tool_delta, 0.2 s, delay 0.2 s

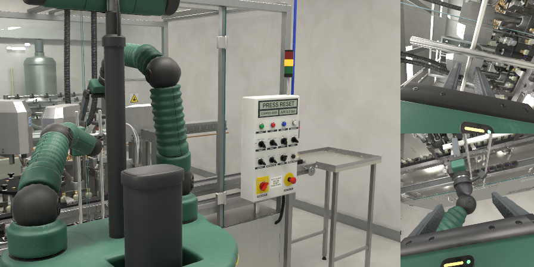R -363 181 1610, -35 82 45, 79 0 61, 109. L -546 298 1832, -59 0 80, -2 100 -1, 30. Base. Camera 1693, 0 15 99, 100 0 0

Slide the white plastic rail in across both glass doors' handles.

R500500500 L500499440 B500500500
